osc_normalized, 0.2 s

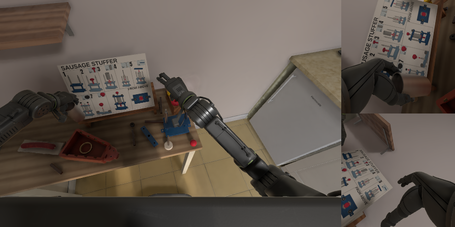R 521 20 351, 63 31 -71, 53 49 69, 81, tips 13 -11 103, 20 89 104, 5 90 105, -9 34 56, -18 33 50. L 498 447 251, 10 35 -93, -95 31 2, 47, tips 14 -10 105, 21 -69 105, 5 -69 105, -8 -35 47, -19 -35 43. Base. Head 0 57. Camera 123 4 790, 54 0 -84, 0 -100 0

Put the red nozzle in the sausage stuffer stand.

[-0.001, 0.010, 0.000, 0.000, 0.000, 0.000, -1.00, 0.000, 0.000, 0.000, 0.000, 0.000, 0.000, 0.000, 0.000, 0.000, 0.000, 0.000, 0.000, 0.000, 0.000, 0.000, -0.001, 0.009, -0.003, 0.000, 0.000, 0.000, 0.19, 0.000, 0.000, 0.000, 0.000, 0.000, 0.000, 0.000, 0.000, 0.000, 0.000, 0.000, 0.000, 0.000, 0.000, 0.000, 0.027, -0.097, 0.047, 0.000, 0.000]
